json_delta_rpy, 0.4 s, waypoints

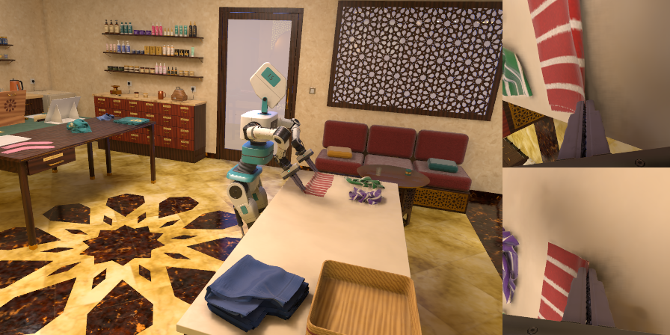R 418 -208 27, 66 -3 -75, -75 1 -66, 3. L 443 228 25, 67 -3 -75, -75 1 -67, 2. Base. Camera 715 -2445 857, -27 91 -30, 95 30 5

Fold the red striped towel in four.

{"right": {"position": {"x": -0.5, "y": -1.4, "z": -0.9}, "rotation": {"roll": 0.0, "pitch": 0.1, "yaw": -0.6}, "grip": 0.03}, "left": {"position": {"x": -0.4, "y": -0.8, "z": 0.1}, "grip": 0.03}, "base": {"forward": 0.0, "left": -0.1, "turn_left": 0.0}}
